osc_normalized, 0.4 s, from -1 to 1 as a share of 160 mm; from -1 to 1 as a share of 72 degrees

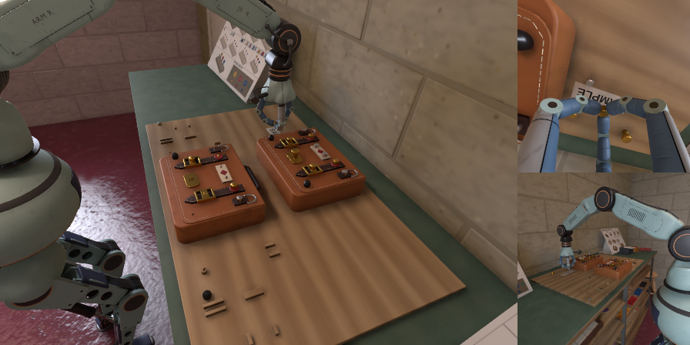R 586 -225 46, 0 0 -100, 48 88 0, 9, tips 0 -13 131, 10 6 131, -11 6 131. Base. Camera 22 -775 503, 52 57 -63, 75 -66 3

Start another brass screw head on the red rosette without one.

[-0.400, -0.077, 0.235, -0.001, -0.001, 0.206, 1.00, 0.000, 0.000, 0.000, 0.000, 0.000, 0.000, 0.000, 0.000, 0.000, 0.000, 0.000, 0.000]
